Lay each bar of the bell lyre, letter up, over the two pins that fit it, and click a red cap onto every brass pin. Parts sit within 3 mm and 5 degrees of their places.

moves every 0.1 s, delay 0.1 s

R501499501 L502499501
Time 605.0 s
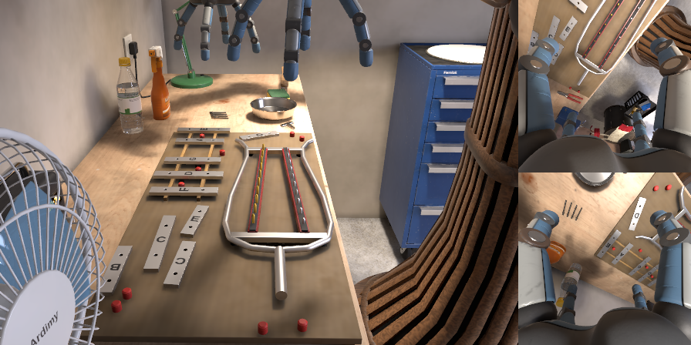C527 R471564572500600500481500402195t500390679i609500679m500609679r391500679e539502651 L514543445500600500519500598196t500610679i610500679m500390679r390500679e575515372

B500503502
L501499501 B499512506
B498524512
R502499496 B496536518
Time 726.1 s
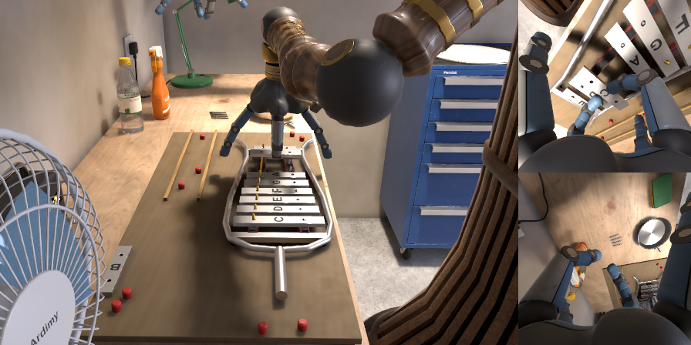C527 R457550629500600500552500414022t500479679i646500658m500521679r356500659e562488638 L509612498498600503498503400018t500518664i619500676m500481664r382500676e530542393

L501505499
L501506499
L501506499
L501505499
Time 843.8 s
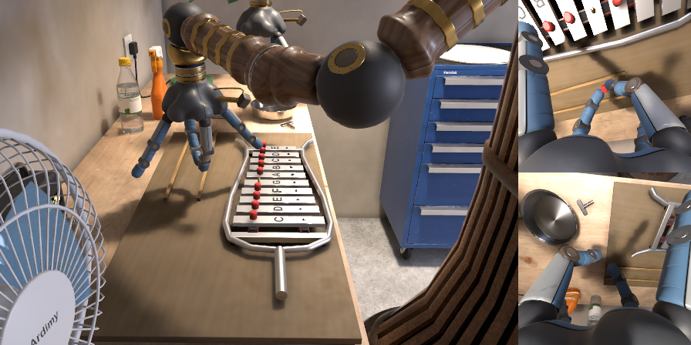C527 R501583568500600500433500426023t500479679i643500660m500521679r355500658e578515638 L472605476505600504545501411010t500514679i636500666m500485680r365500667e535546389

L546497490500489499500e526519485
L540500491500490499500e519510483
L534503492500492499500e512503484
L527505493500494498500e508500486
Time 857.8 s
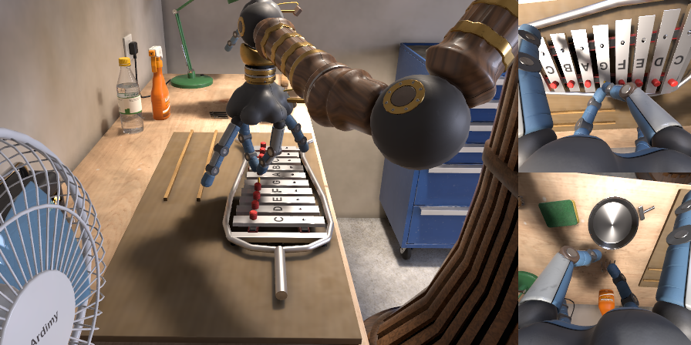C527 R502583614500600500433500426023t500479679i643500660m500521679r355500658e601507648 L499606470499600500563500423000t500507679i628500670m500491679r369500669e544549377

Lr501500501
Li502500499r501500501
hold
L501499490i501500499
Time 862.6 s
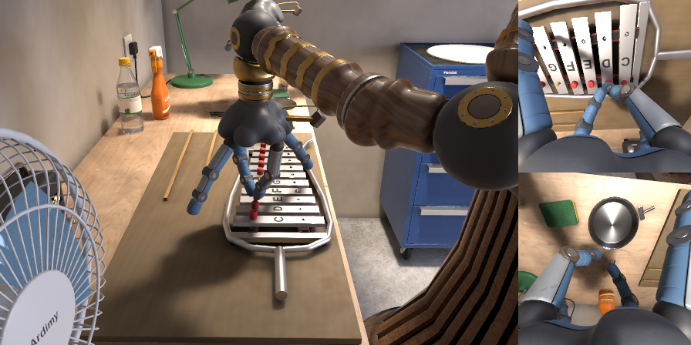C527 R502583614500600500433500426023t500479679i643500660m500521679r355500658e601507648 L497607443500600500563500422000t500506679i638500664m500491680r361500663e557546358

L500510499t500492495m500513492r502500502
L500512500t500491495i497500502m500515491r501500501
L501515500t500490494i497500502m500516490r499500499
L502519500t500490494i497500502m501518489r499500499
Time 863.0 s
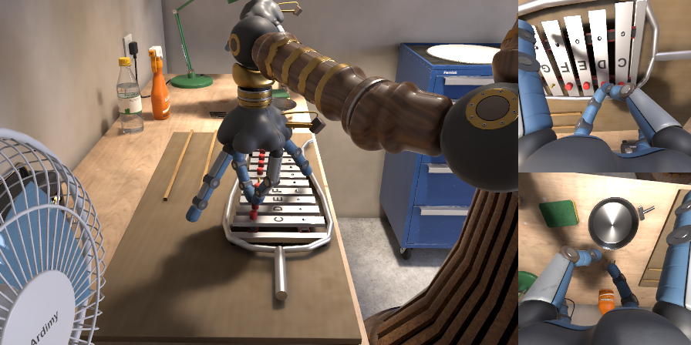C527 R502583614500600500433500426023t500479679i643500660m500521679r355500658e601507648 L496609442500600500563500423000t500505678i635500666m499491679r361500664e558546358

L501519500t500489494m501519489
L501518501t500489494i498500502m501520488
L501510501t500488493i497500502m501522487r498500498
L501501500t500487492m501523486
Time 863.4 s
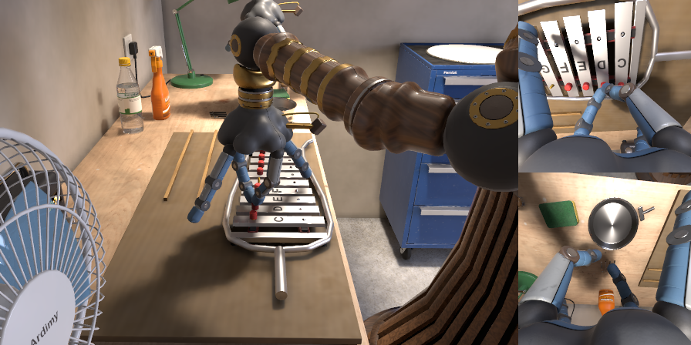C527 R502583614500600500433500426023t500479679i643500660m500521679r355500658e600507647 L496609442500600500563500423000t500505678i633500668m499491679r366500667e557546359

L501495496m501524485r497500498
L501491490t500489493i499500501m500519488
L501492479t500490494i500500499m500517489e507492486
L501497473i501500500m500517490r497500497e510492484
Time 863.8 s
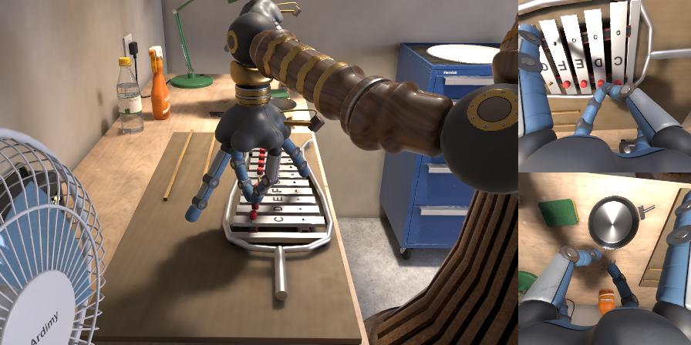C527 R502583615500600500433500426023t500479679i643500660m500521679r355500658e601507648 L496607438500600500563500422000t500505678i631500669m500491679r364500666e559545355

L501503481i501500499m501518489e508497491
L500507493t500488493m501519488e502500499
L500510499i499500500m500521487r496500497
L500512501t500487492
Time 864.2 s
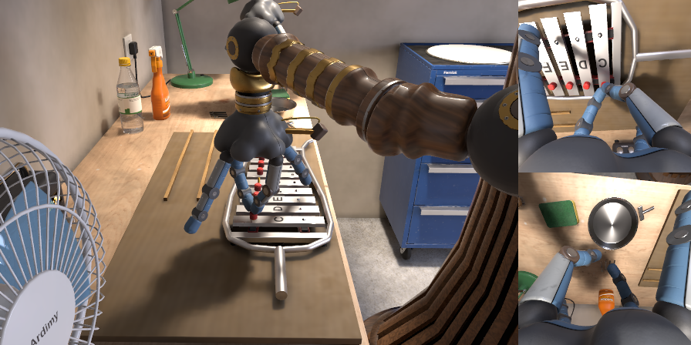C527 R502583614500600500433500426023t500479679i643500660m500521679r355500658e601507648 L495609433500600500563500423000t500505678i631500668m500491679r367500668e562544353

L502516500t500493496i494500504m500514492r499500499
L502519500t500495498i499500501m500509495r497500498
L501520500i503500498r495500496
L501518500i507500496r493500494
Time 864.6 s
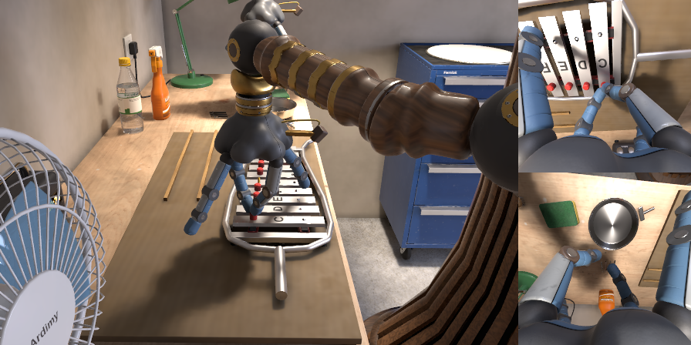C527 R503583614500600500433500426023t500479679i643500660m500521679r355500658e601507647 L496609433500600500563500423000t500504678i630500669m500490679r365500667e562544353

L501511500t500496498i506500496r494500495
L501502500t500495497i504500497m500512494
L501496500i501500499m500513493
L502492500t500496498m500511495
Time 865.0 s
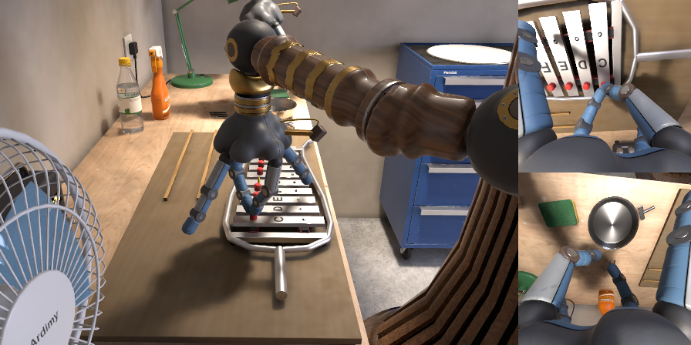C527 R502584614500600500433500426023t500479679i643500660m500521679r355500658e601507648 L495608433501600500563499422000t500505679i636500665m500490680r364500666e561544353

L503492500t500495497m500511494
Lt500494496m501512493
Lt500494496
L500500499t500492495m500514492
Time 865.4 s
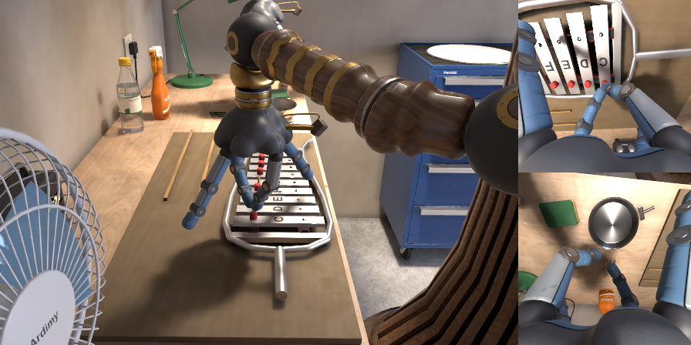C527 R502583614500600500433500426023t500479679i643500660m500521679r355500658e601507648 L496606434500600500563500422000t500506679i636500665m500491679r363500666e561544353

L500500499t500490495i499500501m500516491r497500497
Lt500490494i498500501m500517490r497500498
L501497499t500492495i493500505m500514492r501500500
L502492498t500499499i492500505m500505497r501500501
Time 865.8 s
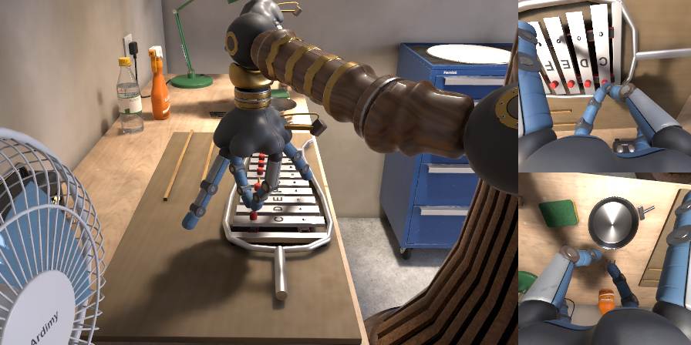C527 R502583614500600500433500426023t500479679i643500660m500521679r355500658e601507648 L495606434500600500563500423000t500505679i633500667m499491680r365500667e561544353

L503488494t500499499i495500503r499500499
L504485488t500498498i499500500r496500497
L507484478500499500500i502500499
L511486468500498500500r496500496e519491479
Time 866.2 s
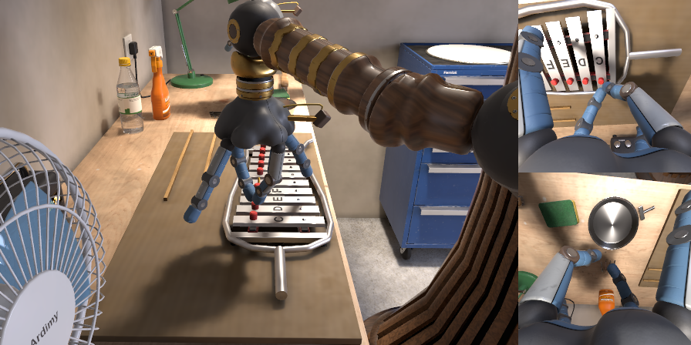C527 R502583614500600500433500426023t500479679i643500660m500521679r355500658e601507648 L497600428500600500564500423000t500507679i629500670m499491679r366500668e564542349

L513490462501497500500i502500499r496500497e526491476
L514494457501497500500m500504497
L514498458500497500500t500498498
L513500463
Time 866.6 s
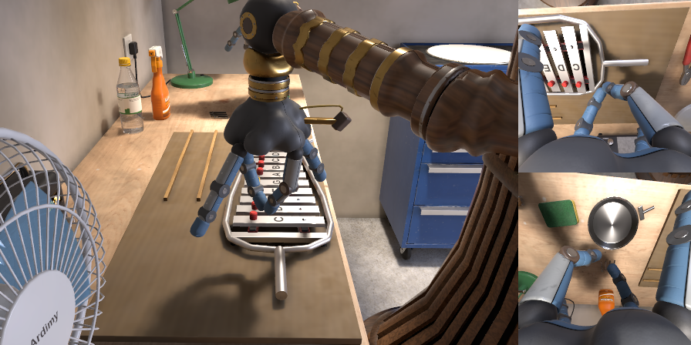C527 R502583614500600500433500426023t500479679i643500660m500521679r355500658e601507648 L502597411499600501567501426000t500507678i631500669m499491679r363500665e577538338

L510502469500498499500
L508504475t500498499
L506505482499499500500
L504506488
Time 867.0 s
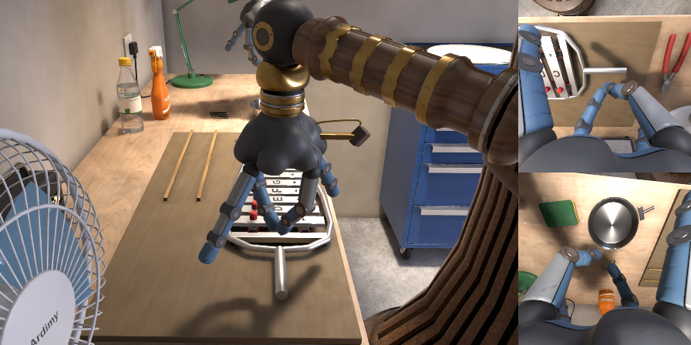C527 R502583614500600500433500426023t500479679i643500660m500521679r355500658e601507648 L506599400500600501568501427000t500507678i631500669m499491679r362500665e587537334

L503505494
hold
hold
hold
hold
